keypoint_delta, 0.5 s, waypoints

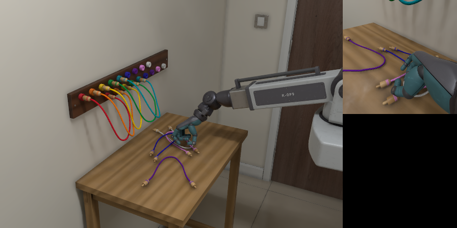R 62 759 1334, -4 90 -44, -96 8 25, 12, tips 17 26 104, 17 70 106, 6 36 87, -8 32 78, -18 32 70. Base. Camera 784, 0 42 91, 100 -1 0

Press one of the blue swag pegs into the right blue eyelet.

R491499454501496496509495490t500503500i500497498m500500500r500499500l501500500 B500500500
